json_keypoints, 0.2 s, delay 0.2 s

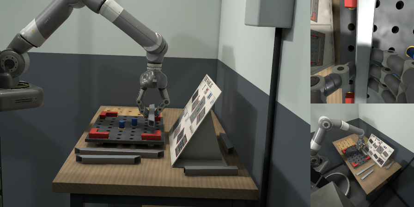R 495 -407 89, -2 1 -100, -79 62 2, 19, tips 0 -22 174, 30 21 177, 0 21 177, -30 20 177. Base. Camera -561 -1752 483, 61 77 -21, 79 -62 4
{"arm": {"points": [497.4, -408.7, 209.2, 510.6, -419.4, 88.8, 479.9, -395.3, 89.6], "thumb": [0.0, -21.7, 174.3], "index": [30.3, 20.6, 177.4], "middle": [0.0, 20.7, 177.0], "ring": [-30.3, 20.5, 177.3]}, "base": [0.0, 0.0, 0.000]}

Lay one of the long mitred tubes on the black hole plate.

{"arm": {"points": [501.8, -405.1, 197.2, 509.3, -410.9, 77.0, 490.3, -396.0, 77.5], "thumb": [0.0, 2.1, 163.4], "index": [30.3, 5.9, 172.4], "middle": [0.0, 8.9, 172.9], "ring": [-30.3, 6.6, 172.3]}, "base": [-0.2, 0.0, 0.000]}
